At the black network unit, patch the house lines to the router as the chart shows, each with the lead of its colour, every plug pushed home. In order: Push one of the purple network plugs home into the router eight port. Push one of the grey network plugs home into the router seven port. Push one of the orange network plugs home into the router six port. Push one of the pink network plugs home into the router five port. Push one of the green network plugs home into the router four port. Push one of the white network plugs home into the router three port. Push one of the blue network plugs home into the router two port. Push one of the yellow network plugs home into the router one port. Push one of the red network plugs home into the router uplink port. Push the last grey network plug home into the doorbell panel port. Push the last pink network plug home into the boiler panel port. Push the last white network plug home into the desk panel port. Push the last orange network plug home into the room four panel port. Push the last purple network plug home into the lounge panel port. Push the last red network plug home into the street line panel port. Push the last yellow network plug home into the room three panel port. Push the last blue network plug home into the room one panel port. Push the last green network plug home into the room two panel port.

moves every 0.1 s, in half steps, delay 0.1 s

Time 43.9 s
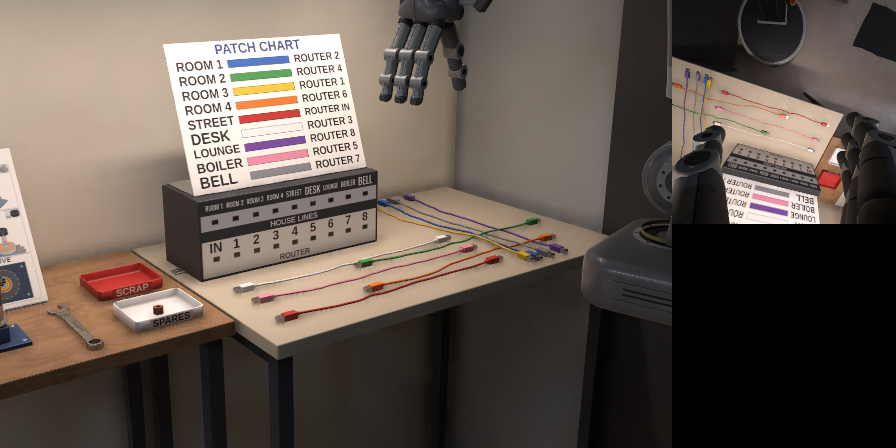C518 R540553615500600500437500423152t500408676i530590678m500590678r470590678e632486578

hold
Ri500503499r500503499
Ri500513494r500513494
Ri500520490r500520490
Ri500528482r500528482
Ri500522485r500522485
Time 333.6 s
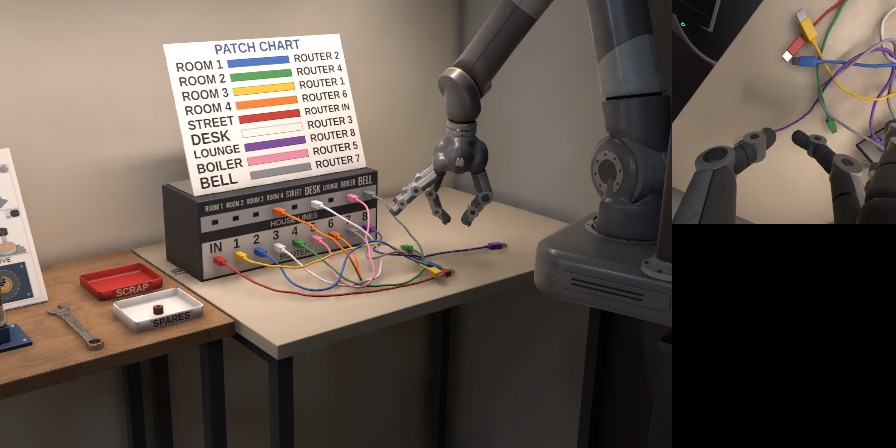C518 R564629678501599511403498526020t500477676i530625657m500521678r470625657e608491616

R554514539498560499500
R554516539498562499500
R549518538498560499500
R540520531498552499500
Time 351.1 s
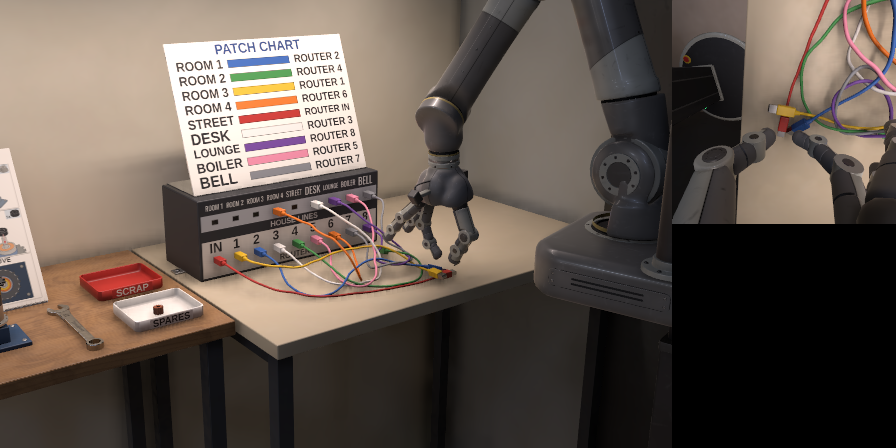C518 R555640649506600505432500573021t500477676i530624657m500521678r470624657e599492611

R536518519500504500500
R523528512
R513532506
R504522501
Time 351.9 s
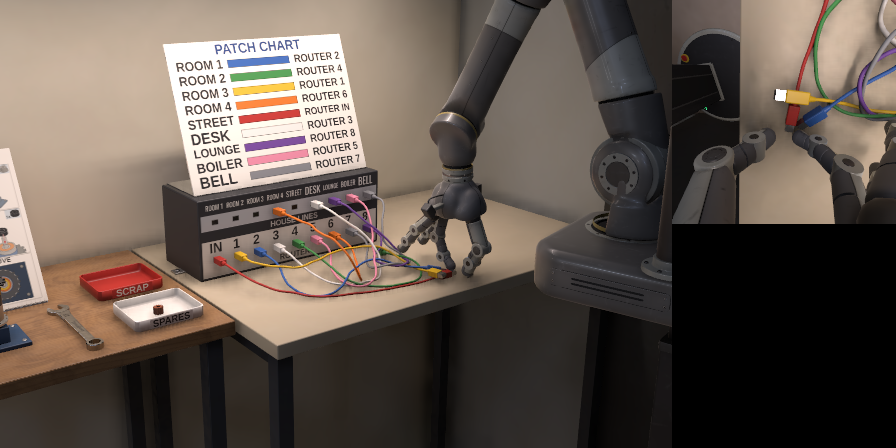C518 R561647651506600504435501576021t500477676i530625656m500521678r470624657e597494616

R499500483500512500500
R498500482500512500500
R493500483500512500500
R486500485500510500500
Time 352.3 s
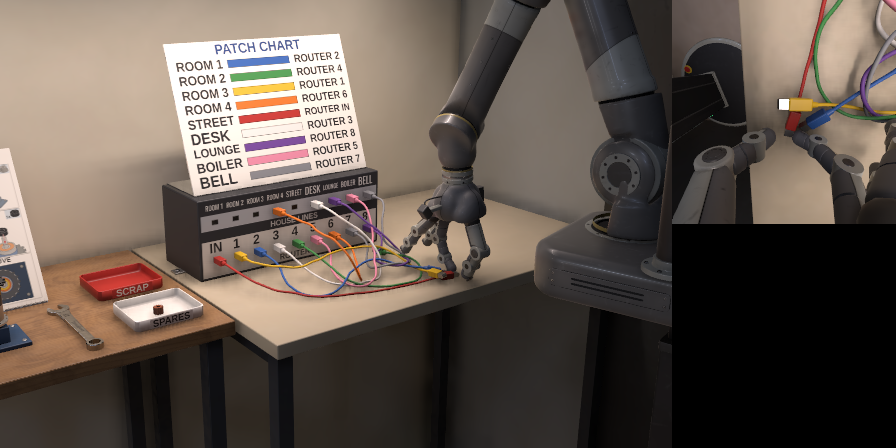C518 R560647648506600504442500581021t500477676i530625656m500521678r470624657e596493614

R479500487500506500500
R476500490500500500500
R477500492500496500500
R482500496500496500500
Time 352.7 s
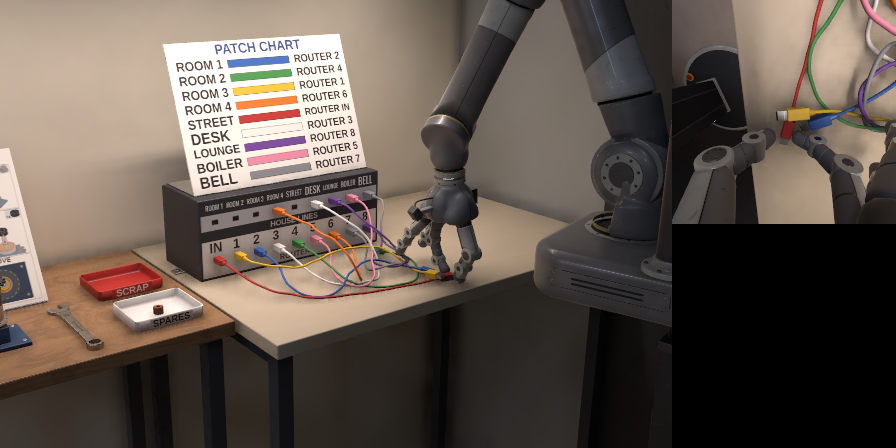C518 R556647645507600504444500583021t500477676i530625656m500521678r470624657e594494613

R486500497500496500500
hold
R497500501
hold
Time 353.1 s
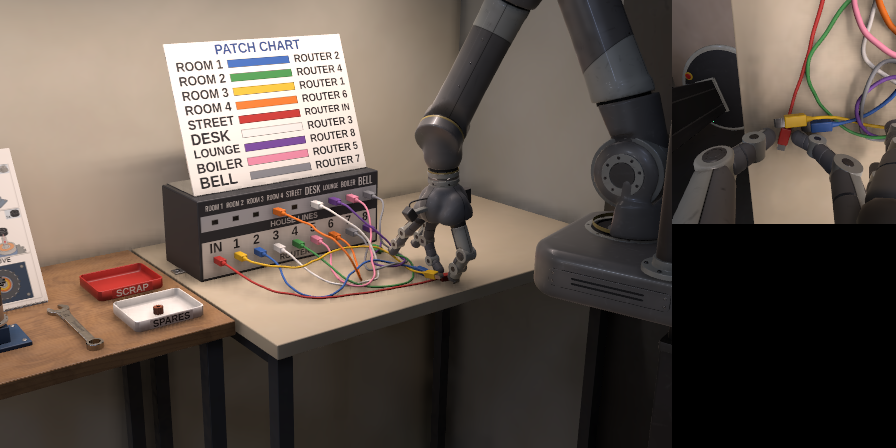C518 R554647644507600505443500582020t500477676i530625656m500520678r470624657e593494613

hold
Rm500502501
hold
hold
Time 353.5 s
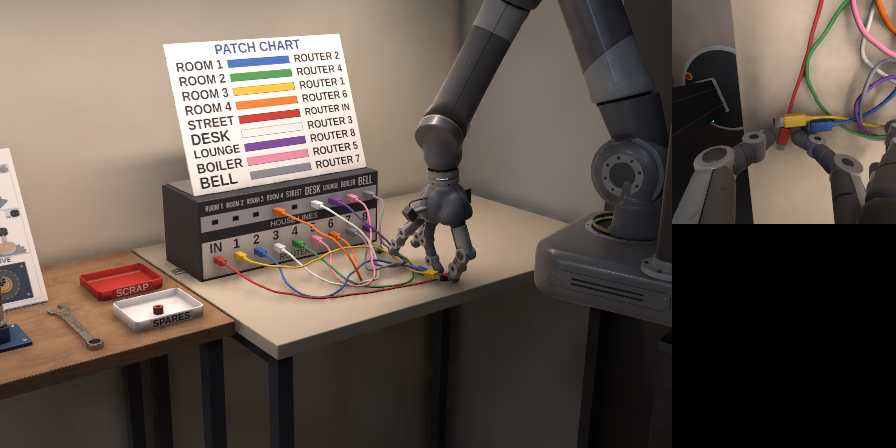C518 R554647645506600505443500582020t500477676i530625656m500520678r470624657e593494613

hold
hold
hold
R492502499500502500500
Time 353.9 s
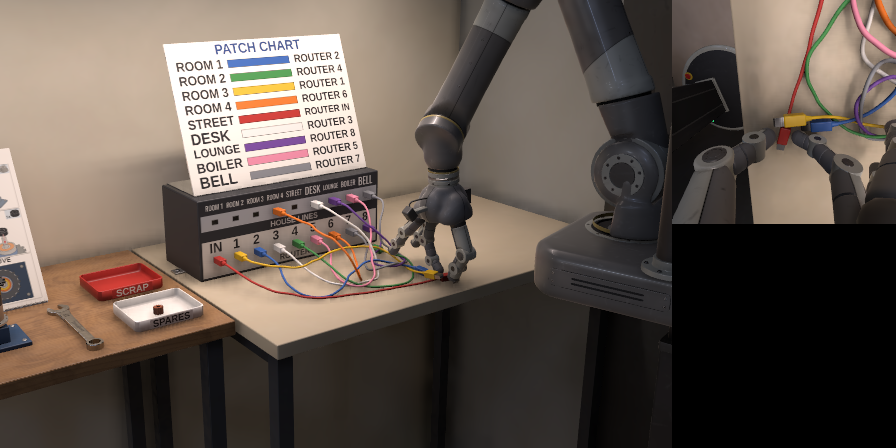C518 R554647645506600505443500582021t500477676i530625656m500521678r470624657e593494613

R484504499500504500500m500502501
R487506500
R496508501
Rt500504500m500497500
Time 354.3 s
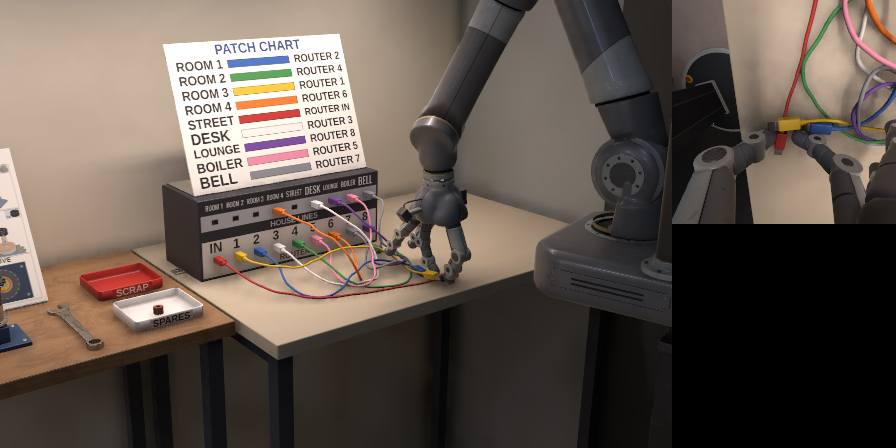C518 R551647645507600504444500583021t500476676i530625656m500520678r470624657e591495614

Rm500495500
hold
Rt500505500m500495500
Rm500495500
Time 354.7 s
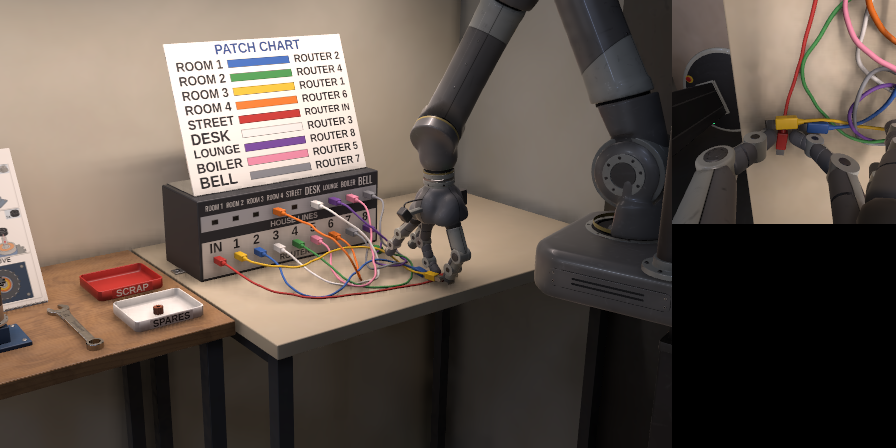C518 R552647644507600504444500583015t500478676i530625656m500517678r470624657e591495614

R499508502t500505500m500495500
Rt500501500m500499500
Rt500505498i500498502m500493497r500498502
Rt500509496i500495504m500487494r500495504
